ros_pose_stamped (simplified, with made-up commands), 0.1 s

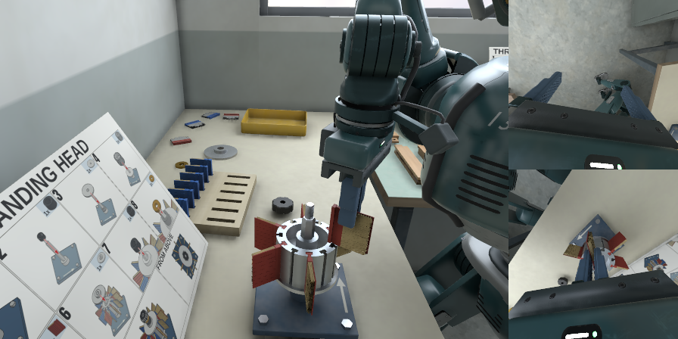R 300 53 184, 0 -1 -100, 66 75 -1, 6. L -3 561 175, -1 0 -100, 84 -54 -1, 110. Base. Camera 472 428 449, -11 -88 -45, -99 12 0
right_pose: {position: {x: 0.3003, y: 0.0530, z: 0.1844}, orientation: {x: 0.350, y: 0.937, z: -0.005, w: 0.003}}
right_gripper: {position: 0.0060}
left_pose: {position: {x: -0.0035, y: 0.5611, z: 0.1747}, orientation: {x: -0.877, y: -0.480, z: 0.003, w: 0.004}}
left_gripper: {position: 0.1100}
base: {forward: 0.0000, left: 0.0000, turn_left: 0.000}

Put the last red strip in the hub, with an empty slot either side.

right_pose: {position: {x: 0.2979, y: 0.0540, z: 0.1806}, orientation: {x: 0.348, y: 0.938, z: -0.004, w: 0.001}}
right_gripper: {position: 0.0000}
left_pose: {position: {x: -0.0034, y: 0.5613, z: 0.1748}, orientation: {x: -0.877, y: -0.480, z: 0.003, w: 0.004}}
base: {forward: -0.0001, left: 0.0000, turn_left: 0.000}
